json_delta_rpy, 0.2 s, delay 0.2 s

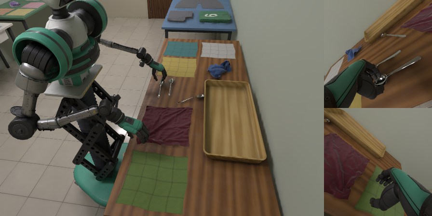R 334 -203 901, 9 1 -100, 100 0 9, 50, tips 15 14 124, 21 79 125, 4 79 125, -13 80 122, -28 81 110. L 333 395 823, 4 1 -100, -100 -3 -4, 24, tips 15 -27 124, 21 -66 125, 4 -67 125, -13 -67 122, -28 -69 109. Base. Camera 575 -858 1680, -14 74 -66, 99 15 -3

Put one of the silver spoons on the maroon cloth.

{"left": {"position": {"x": 0.3, "y": -0.1, "z": 0.0}, "rotation": {"roll": 0.1, "pitch": 0.2, "yaw": 0.3}, "grip": 0.30}}
